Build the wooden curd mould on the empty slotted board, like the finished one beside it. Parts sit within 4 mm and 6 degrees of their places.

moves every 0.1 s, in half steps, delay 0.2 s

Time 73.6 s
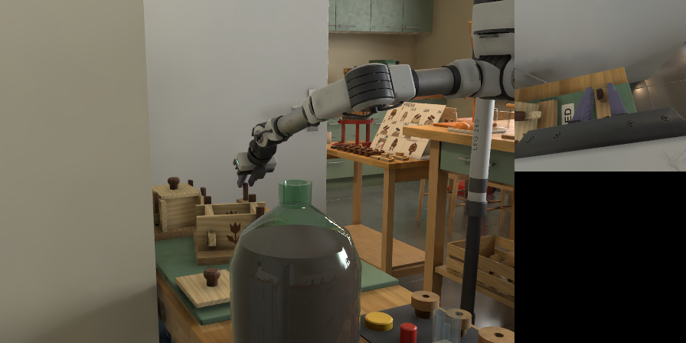C511 R490585648470571564590500543010e560513543

hold
R500498500
R500482500
R499460498
R499450498
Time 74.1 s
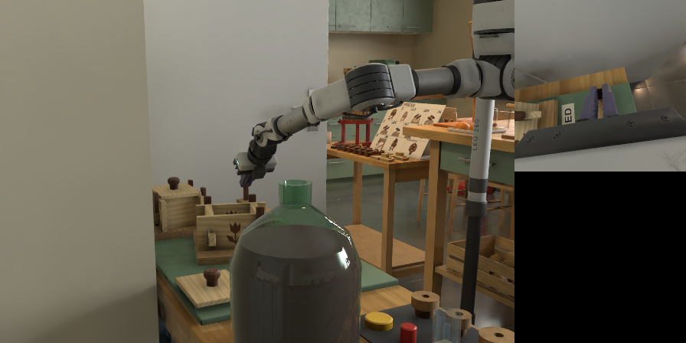C511 R490584649470571564590500543009e560512543

R501454497502496499500
R497462483502488499500
R491468466500478500500
R489466443500470500500
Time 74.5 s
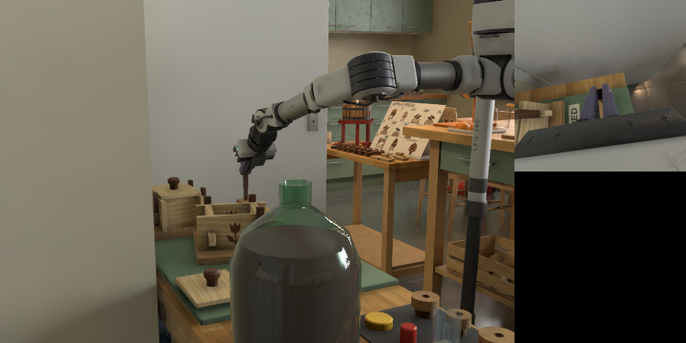C511 R490574647467571563588499547009e561504541

R488462426500466500500
R485460413500464500500
R486460408499462498500e536458455
R486460403499464498500e538486442
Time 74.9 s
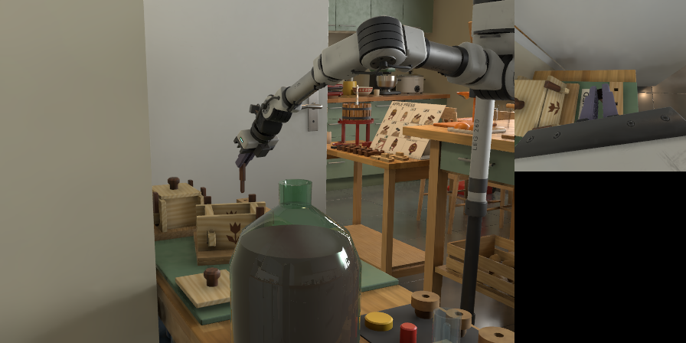C511 R487566632453570553574500567009e566486537

R483462398500464500500e540484446
R483464398500464500500e539478456
R484466400500466500500e541500447
R483468398500466500500e539510448
